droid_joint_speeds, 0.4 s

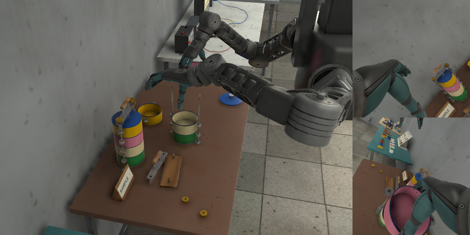R joints 22 41 -4 122 67 -96 -13, 468 -252 348, -1 -1 -100, 67 75 -1, 96, tips 16 -24 117, 22 110 121, 4 110 124, -12 106 122. L joints 131 60 -123 127 -128 43 -117, 551 158 475, 42 -8 -91, -82 40 -41, 96, tips 15 12 123, 21 -106 124, 4 -106 125, -13 -107 122. Torso joints 409. Base. Camera 430 1193 1125, 7 -81 -58, -100 -8 -1

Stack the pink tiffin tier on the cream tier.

[0.34, -0.16, -0.34, -0.36, 0.05, 0.00, -0.34, 0.00, 0.000, 0.007, 0.000, 0.000, -0.009, 0.000, -0.001, -0.003, -0.001, 0.000, -0.003, 0.001, 0.00, 0.00, 0.00, 0.00, 0.00, 0.00, 0.00, 0.00, 0.000, 0.000, 0.000, 0.000, 0.000, 0.000, 0.000, 0.000, 0.000, 0.000, 0.000, 0.000, 0.001, 0.000, 0.000, 0.000]
